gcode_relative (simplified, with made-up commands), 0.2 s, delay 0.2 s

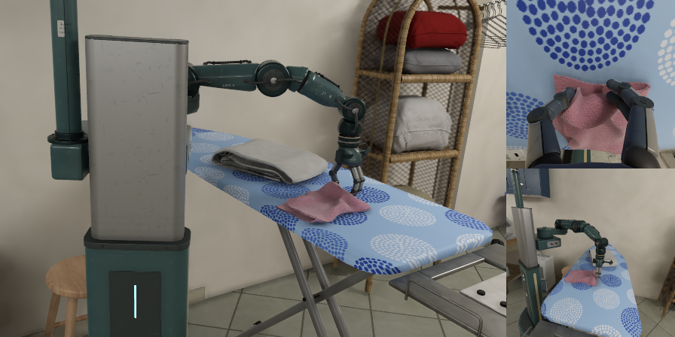R 171 -530 932, -3 -3 -100, -78 -62 4, 42, tips 0 -29 122, 10 27 123, -10 28 123. Camera -1167 -163 1385, 95 -8 -29, -6 -100 6

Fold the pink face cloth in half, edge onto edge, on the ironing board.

G91 G1 X7.8 Y4.9 Z0.5 A0.0 B0.0 C0.0 S42.8
